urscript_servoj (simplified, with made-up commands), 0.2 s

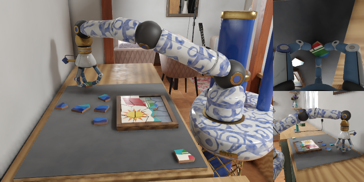R joints 59 61 -63 56 52 86 78, 125 -598 45, 0 -1 -100, -100 8 0, 40, tips 0 -30 133, 24 12 132, -24 14 133. Torso joints 468. Base. Camera 941 0 407, -85 -37 -37, -39 92 0
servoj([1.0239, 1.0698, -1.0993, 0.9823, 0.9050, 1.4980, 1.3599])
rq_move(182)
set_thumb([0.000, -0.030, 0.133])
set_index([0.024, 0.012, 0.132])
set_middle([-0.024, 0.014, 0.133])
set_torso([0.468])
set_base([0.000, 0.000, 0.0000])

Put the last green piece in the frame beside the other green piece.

servoj([0.7963, 0.9628, -1.2027, 1.3486, 0.8848, 1.3984, 1.3405])
rq_move(209)
set_thumb([0.000, -0.027, 0.131])
set_index([0.017, 0.011, 0.130])
set_middle([-0.017, 0.010, 0.129])
set_torso([0.469])
set_base([0.000, 0.000, -0.0002])
